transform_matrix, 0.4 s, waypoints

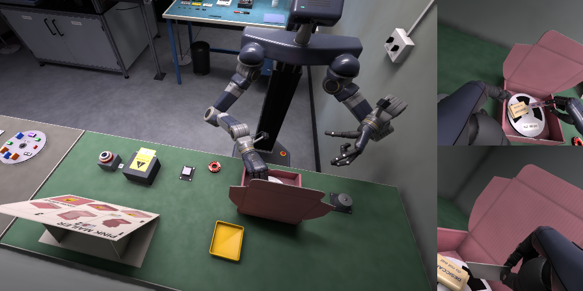R 616 -72 959, 55 34 -77, 65 41 64, 0, tips 16 41 124, 16 54 125, 7 44 68, -10 42 60, -22 41 54. L 478 147 1092, 5 -86 -51, -94 -21 26, 96, tips 15 12 122, 24 -104 125, 7 -106 125, -10 -40 66, -22 -39 60. Base. Camera 991 -183 1699, -58 -11 -81, -20 98 1
right matrix: -0.526 0.651 0.547 0.616 0.850 0.405 0.336 -0.072 -0.003 0.641 -0.767 0.959; gripper: 0.000; thumb: 0.016 0.041 0.124; index: 0.016 0.054 0.125; middle: 0.007 0.044 0.068; ring: -0.010 0.042 0.060; little: -0.022 0.041 0.054
left matrix: 0.330 -0.943 0.052 0.478 -0.470 -0.212 -0.857 0.147 0.819 0.258 -0.513 1.092; gripper: 0.096; thumb: 0.015 0.012 0.122; index: 0.024 -0.104 0.125; middle: 0.007 -0.106 0.125; ring: -0.010 -0.040 0.066; little: -0.022 -0.039 0.060
base: 0.000 0.000 0.000

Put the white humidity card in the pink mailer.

right matrix: -0.526 0.651 0.547 0.613 0.851 0.405 0.335 -0.074 -0.004 0.642 -0.767 0.914; thumb: 0.016 0.044 0.123; index: 0.016 0.051 0.124; little: -0.021 0.041 0.055
left thumb: 0.015 0.012 0.123; index: 0.024 -0.106 0.124; middle: 0.007 -0.107 0.125; ring: -0.010 -0.040 0.067; little: -0.021 -0.039 0.060
